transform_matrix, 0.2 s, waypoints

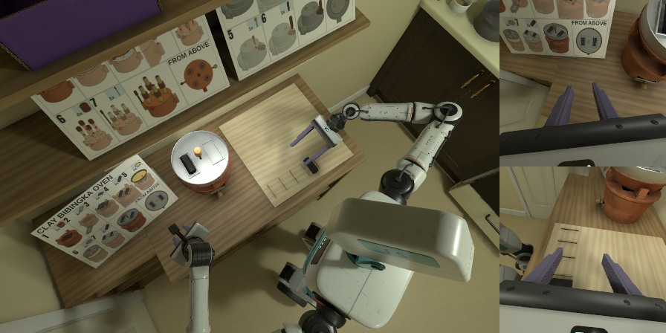R 371 -272 115, 30 71 -64, 92 -38 0, 86. L 551 261 187, 50 -1 -87, 0 -100 1, 42. Base. Camera 293 207 1229, 18 -26 -95, -82 -57 0
right matrix: 0.242 0.924 0.297 0.371 0.587 -0.383 0.713 -0.272 0.772 0.002 -0.635 0.115; gripper: 0.086
left matrix: 0.866 0.003 0.501 0.551 0.008 -1.000 -0.008 0.261 0.501 0.011 -0.866 0.187; gripper: 0.042
base: 0.000 0.000 0.000

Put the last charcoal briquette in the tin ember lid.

right matrix: 0.241 0.927 0.287 0.333 0.592 -0.375 0.714 -0.300 0.769 -0.002 -0.639 0.093
left matrix: 0.866 0.003 0.501 0.551 0.007 -1.000 -0.007 0.261 0.501 0.009 -0.866 0.188
